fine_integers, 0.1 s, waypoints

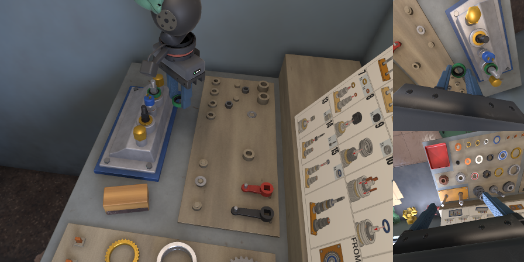R 633 -105 400, 0 0 -100, 0 100 0, 110. L 652 614 129, 1 0 -100, -71 71 -1, 32. Base. Camera 710 112 601, -2 65 -76, 100 6 2
63333,-10514,39981,-16,-31390,30,11000,65225,61354,12933,-12012,28917,-58,3203,0,0,0

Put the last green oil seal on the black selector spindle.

63309,-10525,40002,-12,-31406,23,11000,58245,58516,16822,-12034,28990,-1,0,-10,3,9
